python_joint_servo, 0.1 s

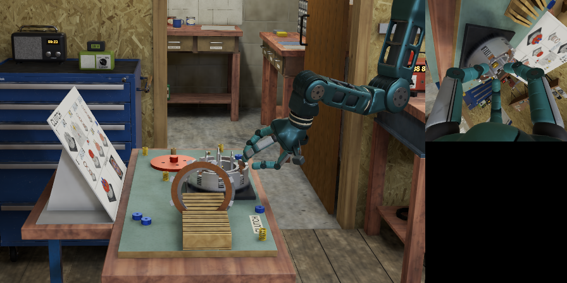R joints -31 7 100 -14 -102 35, 499 123 120, 76 -20 -61, 63 3 78, 32, tips 0 -24 152, 21 12 152, -20 12 153. Torso joints 836. Base. Camera 581 1654 597, 1 -96 -27, -100 -2 2
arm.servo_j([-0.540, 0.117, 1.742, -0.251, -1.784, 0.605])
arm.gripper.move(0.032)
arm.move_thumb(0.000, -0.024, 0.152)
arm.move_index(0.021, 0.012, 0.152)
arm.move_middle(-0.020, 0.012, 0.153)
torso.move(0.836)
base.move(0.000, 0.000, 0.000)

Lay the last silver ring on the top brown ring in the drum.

arm.servo_j([-0.690, 0.149, 1.702, -0.467, -1.841, 0.428])
arm.gripper.move(0.015)
arm.move_thumb(0.000, -0.020, 0.151)
arm.move_index(0.015, 0.009, 0.150)
arm.move_middle(-0.013, 0.008, 0.150)
